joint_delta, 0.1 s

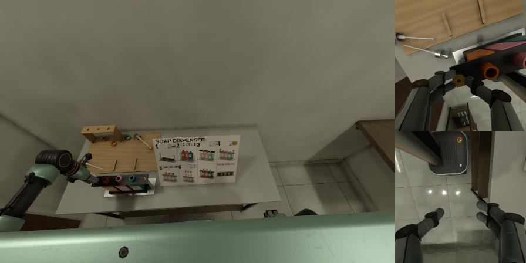R joints -58 31 134 17 -72 22, 128 -303 958, 0 0 -100, 100 0 0, 59, tips 0 -39 145, 12 38 146, -12 38 146. L joints -14 48 97 47 -81 74, 357 471 966, 0 0 -100, -36 -93 0, 15, tips 0 16 145, 12 -16 146, -12 -16 146. Torso joints 935. Base. Camera 121 -3 1685, 56 -3 -83, -5 -100 0

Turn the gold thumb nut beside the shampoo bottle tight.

R501500500500500500501t500500500i500501500m500501500 L500503501503500226485t500488496i500509497m500508498 B500500500
